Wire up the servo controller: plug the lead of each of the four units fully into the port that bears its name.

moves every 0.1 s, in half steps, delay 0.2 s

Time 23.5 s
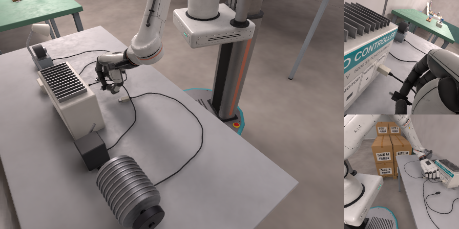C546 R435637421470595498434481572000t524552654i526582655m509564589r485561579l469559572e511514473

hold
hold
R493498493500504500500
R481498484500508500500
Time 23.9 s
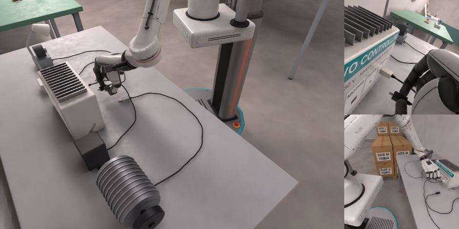C546 R434637420468595498434479572000t524552654i526582655m509564589r485561579l469559572e510516472

R474498479500510500500
R471498479500510500500
R473498482
R478498486
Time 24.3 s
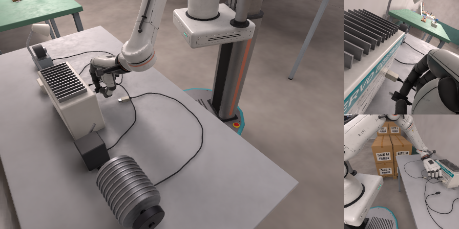C546 R430637416469595501439479576000t524552654i526582655m509564589r485561579l469559572e508521469

R486498490
R491498494
R495496496
R496498498
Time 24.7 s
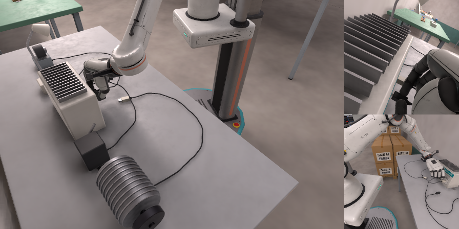C546 R426637413469595501440479577000t524552654i526582655m509564589r485561579l469559572e505526467

hold
hold
hold
Rt503515493i503486493r500500501l500500501
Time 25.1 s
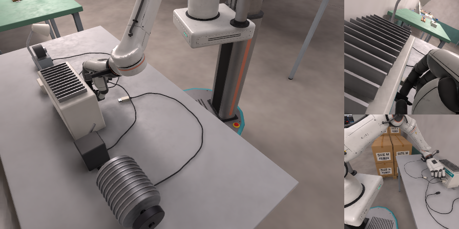C546 R425637412469595501440479577000t524552654i526582655m509564589r485561579l469559572e505527467

Rt504520490i504482490
R499498498
R497496495i501481489r500500499l501500500
R497498488t503517491
R495498486
